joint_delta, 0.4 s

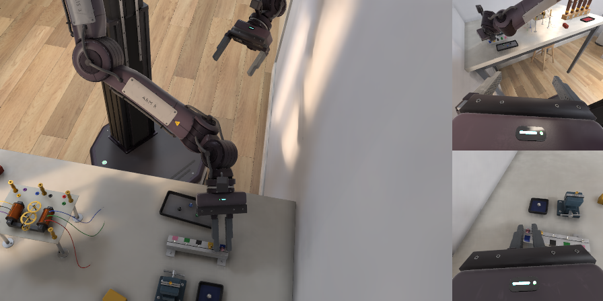R joints 28 17 -39 54 35 -47 -133, 678 -337 44, 62 -53 -58, -65 -76 0, 17. L joints 25 66 -66 120 -24 10 -151, 353 41 159, 14 -87 -47, -99 -9 -13, 110. Torso joints 824. Camera 879 -677 888, -35 51 -78, 73 67 11

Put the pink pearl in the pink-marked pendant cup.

R502497499492498504503483
